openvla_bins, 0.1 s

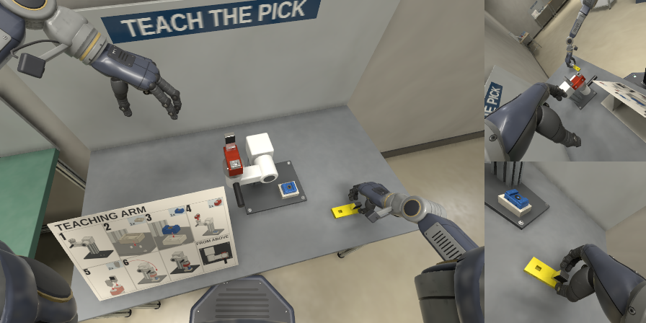R 399 146 785, 0 54 84, -24 -82 53, 31, tips 15 23 124, 24 70 125, 6 69 126, -10 40 66, -22 39 59. L -199 -109 493, 0 54 84, -100 0 0, 87, tips 15 4 125, 24 -97 126, 6 -98 125, -10 -40 66, -21 -39 60. Base. Head 0 57. Camera 790, 0 -54 -84

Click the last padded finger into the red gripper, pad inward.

128 128 128 128 128 128 69 128 132 128 128 125 128 128 123 128 128 128 128 128 128 128 128 128 128 128 128 128 230 128 128 128 128 128 128 128 128 128 128 128 128 128 128 128 128 128 128 128 128
